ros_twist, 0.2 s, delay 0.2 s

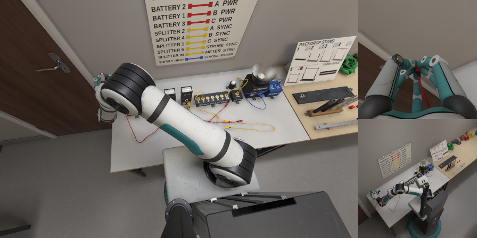R 633 477 1037, 100 8 -3, -4 10 -99, 7, tips 0 -12 142, 11 -4 142, 7 9 141, -7 8 141, -10 -3 142. Base. Camera 10 180 1659, 44 -8 -90, -16 -99 0

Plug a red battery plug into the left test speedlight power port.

twist: {linear: {x: -0.004, y: 0.000, z: 0.002}, angular: {x: 0.00, y: 0.00, z: 0.00}}
gripper: {position: 0.013}
thumb: {thumb_x: 0.000, thumb_y: 0.000, thumb_z: 0.000}
index: {index_x: 0.000, index_y: 0.000, index_z: 0.000}
middle: {middle_x: 0.000, middle_y: 0.000, middle_z: 0.000}
ring: {ring_x: 0.000, ring_y: 0.000, ring_z: 0.000}
little: {little_x: 0.000, little_y: 0.000, little_z: 0.000}
cmd_vel: {linear: {x: -0.253, y: 0.000}, angular: {z: 0.00}}
